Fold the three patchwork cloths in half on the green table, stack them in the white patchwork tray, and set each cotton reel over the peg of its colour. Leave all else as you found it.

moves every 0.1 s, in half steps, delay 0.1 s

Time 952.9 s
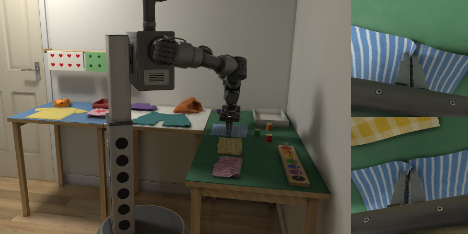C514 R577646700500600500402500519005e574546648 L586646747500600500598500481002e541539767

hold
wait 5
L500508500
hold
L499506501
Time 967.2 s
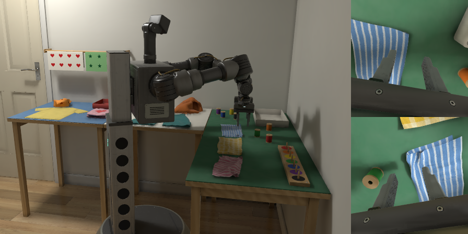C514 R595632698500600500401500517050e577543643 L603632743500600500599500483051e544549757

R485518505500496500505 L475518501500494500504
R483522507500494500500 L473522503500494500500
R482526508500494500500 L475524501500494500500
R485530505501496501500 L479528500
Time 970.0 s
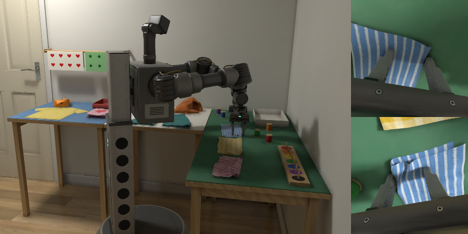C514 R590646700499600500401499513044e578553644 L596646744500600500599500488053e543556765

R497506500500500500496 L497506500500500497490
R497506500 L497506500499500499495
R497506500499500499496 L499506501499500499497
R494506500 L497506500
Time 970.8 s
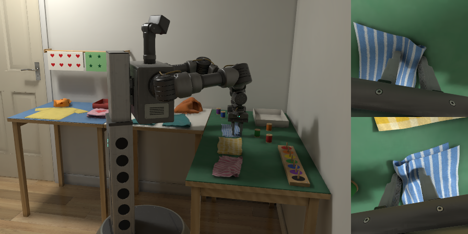C514 R588646700499600500401499512028e578553644 L594646744499600501599501488028e542555767

R497506500500500500496 L496506502499500499496
L496508502
R497506500500500500496 L497508500500500500496
L496506502
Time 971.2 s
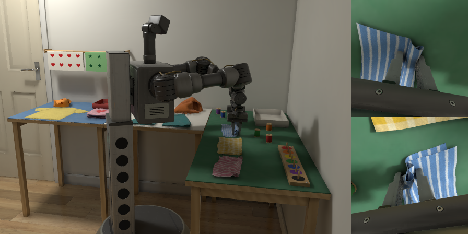C514 R587646700499600500401499513020e578553644 L593646744500600500599500488020e541555769

R497506500499500499496 L497506500500500500495
R494506500 L496508502
R497508500500500500496 L496506502500500500495
R494506500 L494506500
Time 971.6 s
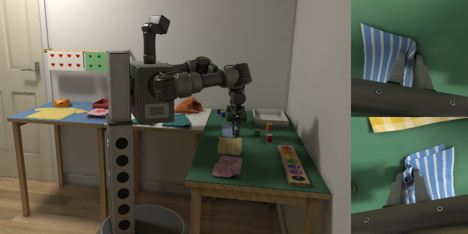C514 R587646700500600500401500513013e578553644 L592646744500600500599500488013e541555769

R494506500500500500493 L494506500500500500494
R492506500500500500493 L490508502500500500494
R492506500500500500494 L490506502
R492506500500500500495
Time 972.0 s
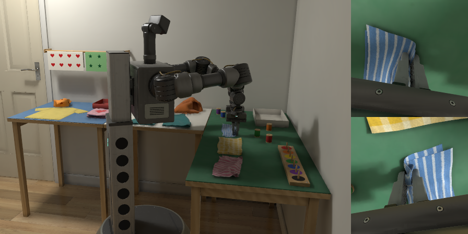C514 R586646700500600500401500513010e578553644 L591646744501600501599500488005e540555771

R492506500500500500495
L496508502
hold
L496506502
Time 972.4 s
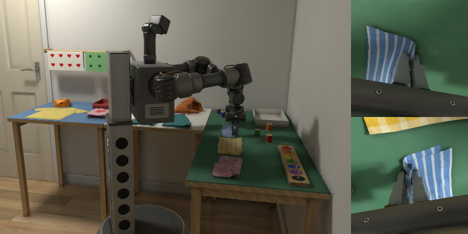C514 R585646700500600500401500513010e578553644 L591646744501600501599499488005e540555771

R497506500
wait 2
R497494500 L497496500
R499482501499498501500 L497484500
R499468501 L497470500499500501495
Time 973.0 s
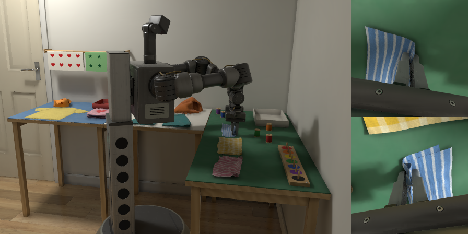C514 R585645700500600500401500513010e578552644 L591645744500600500599500488004e540554771

R496460502 L496460502e495468503
R492458500 L492458500e493458502
R487458502e492462500 L489460501e492456503
R485462502e489456503 L485462502
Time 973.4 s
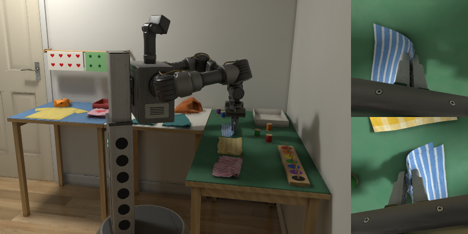C514 R584637701500600500401500512010e577547644 L589637745500600500599500488003e539547772

R483462504e488456505 L483462504
R483462504 L482462502
R483464504 L483464501e486466509
R486470501 L485470502e489470506
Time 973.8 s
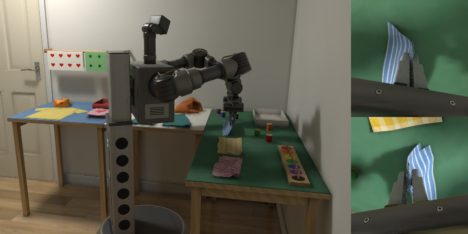C514 R581631701500600500401500512010e575540644 L587631745500600500599500488003e537543774

R489478501 L490478502e490472502
L494488500
hold
hold
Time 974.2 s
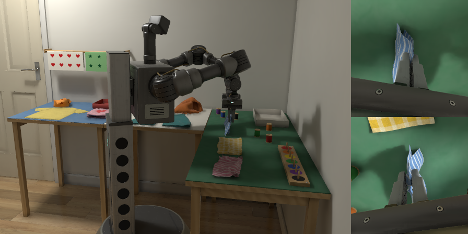C514 R579627702500600500401500512010e574537644 L585627745500600500599500488003e535538775

hold
hold
R496490499 L496490499
R491476498 L491478498
R488462495e491464492 L487460497
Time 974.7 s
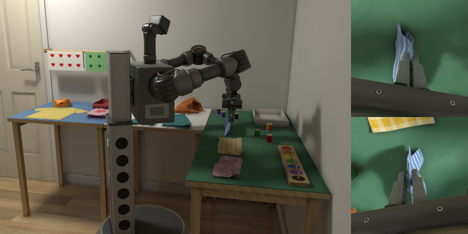C514 R579626702500600500401500512010e574536643 L585626745500600500599500488003e534537775

R484454494e485450492 L484450494
R480448493e484448491 L480446493e482454500
R478448491e487456488 L477448493e479448497
R475452489 L474452490e479454500
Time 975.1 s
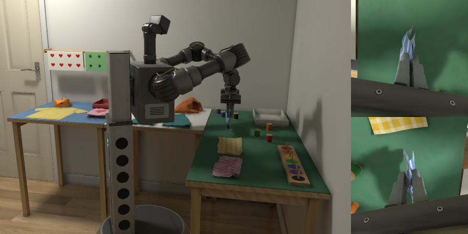C514 R576619701500600500401500512010e572529642 L582619744500600500599500488003e532531776

R469456486 L469456486e479462505
R462462482 L462464482e479470508
R456468480 L458468481
R455474479 L455474479
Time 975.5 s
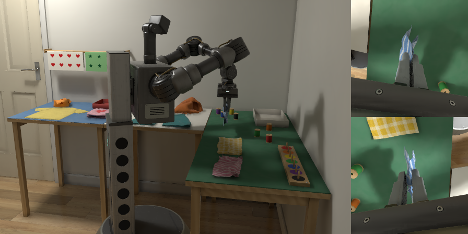C514 R570609698500600500401500512010e570522638 L575610742500600500599500488003e527522777

R455476479e490470481 L455476479e479472505
R463482481e486468485 L462482482e482470500
R472488486e487470491 L472486486e484472497
R485494492 L485492492
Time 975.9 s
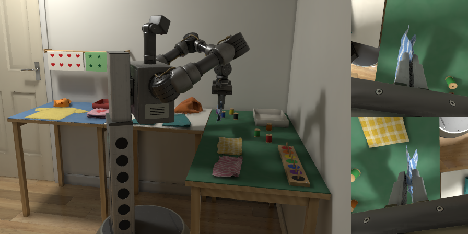C514 R562605694500600500401500512010e568516635 L567605738500600500599500488003e523517778

hold
L500502500
hold
hold
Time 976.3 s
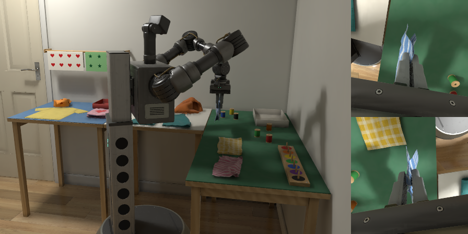C514 R561605694500600500401500512010e568516635 L566605738500600500599500488003e523516778

hold
B500500499
B500500490
B500500475
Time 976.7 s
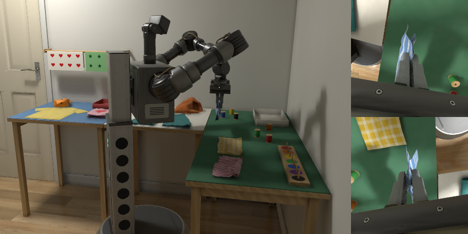C514 R561605693500600500401500513010e568516634 L566605737500600500599500487003e524516778

R501500496 L501500496 B500500457
B500500443
B500500434
L500498497 B500500429
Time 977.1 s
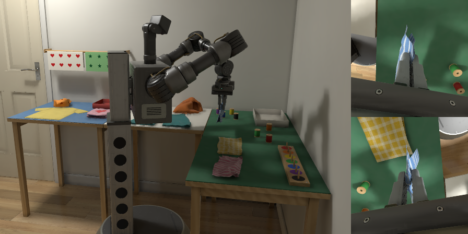C514 R563605682500600500403500523010e564516623 L573605725500600500597500477003e535517770

R499498499 B500500429
L500498500 B500500435
B500500444
R499500501 B500500455
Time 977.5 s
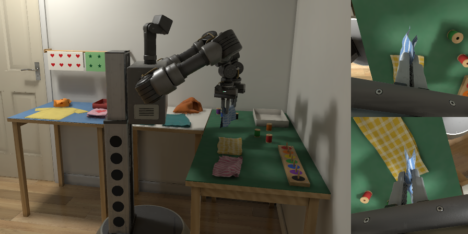C514 R564605657500600500410500544010e550516597 L583605697500600500590500456003e557516747

R500500503 B500500472
L499500504 B502500489
R500500506 L499500507 B511500499
R500500506 B526500502
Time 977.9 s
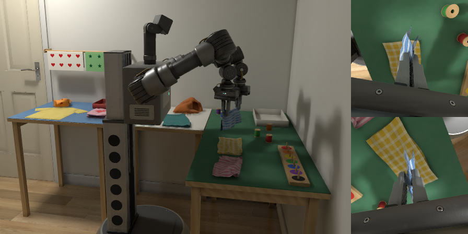C514 R563605649500600500414500550010e548516593 L586605688500600500586500450003e563516742

B540500501
B547500501
B543500501
B532500500
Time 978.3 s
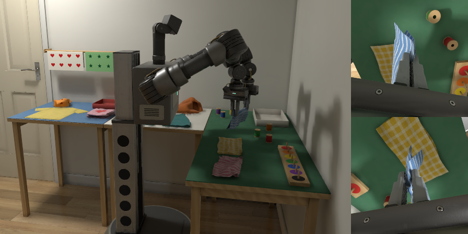C514 R580605648499600500413499550010e566516591 L603605687499600500587501450003e580517741

B515500500
hold
B500500500
B501500500
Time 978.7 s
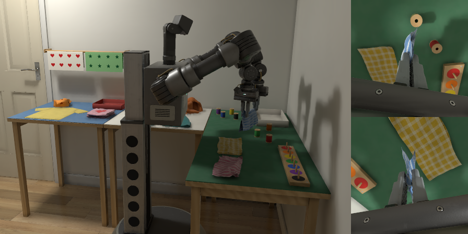C514 R586605648500600500413500550010e570516591 L608605686500600500587500450003e584516740

B503500500
B504500500
B506500500
B506500500
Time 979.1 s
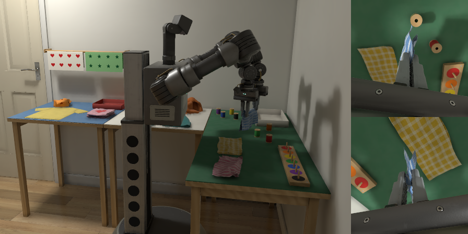C514 R587605648499600500413499550010e571516591 L610605686499600500587500450003e585517740

B507500500
B507500500
B508500500
B509500500
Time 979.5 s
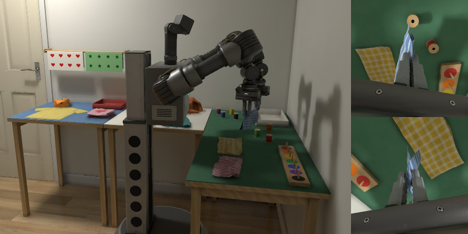C514 R590605647500600500413500550010e574516590 L612605686500600500587500450003e588516740

B510500500
B510500500
B510500500
B511500500
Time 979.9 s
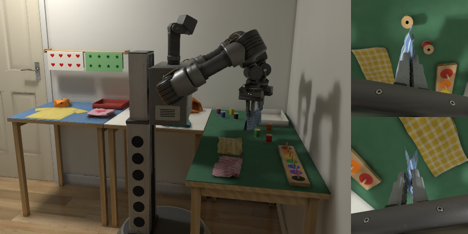C514 R594605647500600500413500550010e578516590 L616605685500600500587500450003e593516739

B511500500
B511500500
B511500500
B511500500
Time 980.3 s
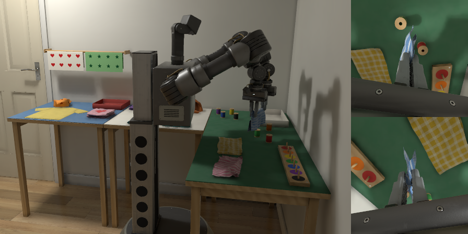C514 R598605646500600500413500550010e582516589 L620605685500600500587500450003e596516739

B511500500
B511500500
B511500500
B511500500
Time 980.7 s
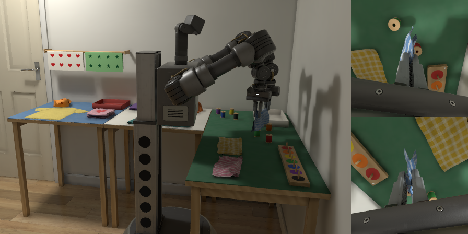C514 R603605646500600500413500550010e588516589 L625605684500600500587500450003e602516738

B510500500
B509500500
B509500501
B508500501
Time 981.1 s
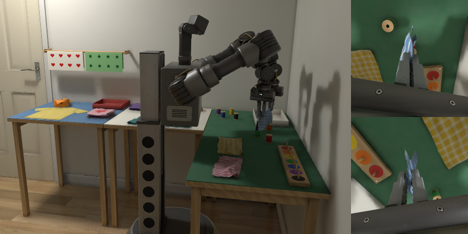C514 R607605645500600500413500550010e591516588 L629605684500600500587500450003e605516738

B507500500
B507500500
B506500500
B505500500
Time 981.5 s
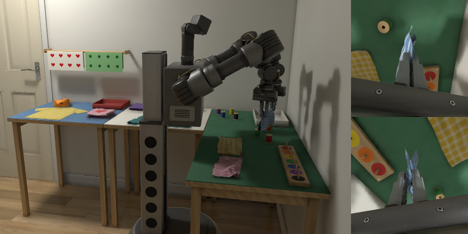C514 R610605645500600500413500550010e595516588 L633605684500600500587500450003e609516738

B504500500
B503500500
B502500500
hold
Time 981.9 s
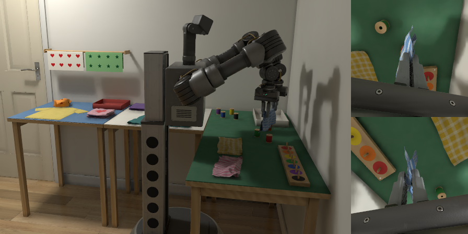C514 R612605645500600500413500550010e596516588 L634605683500600500587500450003e610516738

hold
hold
hold
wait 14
B500500503
